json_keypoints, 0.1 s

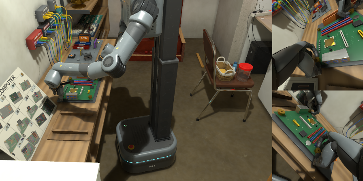R 342 -38 29, 0 -2 -100, 100 -3 0, 9, tips 16 28 108, 26 64 109, 6 43 71, -13 40 63. L 558 106 30, 0 2 -100, -15 99 2, 9, tips 17 -29 107, 26 -65 109, 6 -43 71, -13 -40 63. Base. Camera 366 1248 872, -18 -78 -60, -97 23 0
{"right": {"points": [341.9, -36.0, 148.7, 327.6, -37.4, 28.7, 356.6, -38.3, 28.8], "thumb": [16.0, 28.3, 107.7], "index": [25.6, 64.4, 108.6], "middle": [5.6, 43.2, 70.7], "ring": [-13.2, 40.2, 63.2]}, "left": {"points": [558.1, 104.4, 149.6, 556.1, 120.4, 29.8, 560.5, 92.2, 29.4], "thumb": [17.0, -29.1, 107.2], "index": [25.6, -65.1, 108.9], "middle": [5.6, -43.4, 71.3], "ring": [-13.2, -39.9, 62.9]}, "base": [0.0, 0.0, 0.000]}

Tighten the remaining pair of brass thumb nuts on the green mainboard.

{"right": {"points": [342.1, -35.5, 150.0, 333.8, -40.0, 30.0, 352.4, -32.8, 30.1], "thumb": [19.8, 46.5, 100.1], "index": [24.5, 49.7, 100.9], "middle": [5.6, 43.3, 70.3], "ring": [-13.2, 40.3, 62.3]}, "left": {"points": [557.5, 105.7, 149.8, 552.8, 114.7, 29.8, 563.1, 97.6, 29.8], "thumb": [19.5, -45.7, 100.2], "index": [24.6, -49.8, 100.7], "middle": [5.6, -43.5, 70.3], "ring": [-13.2, -40.2, 62.0]}, "base": [0.0, 0.0, -0.001]}
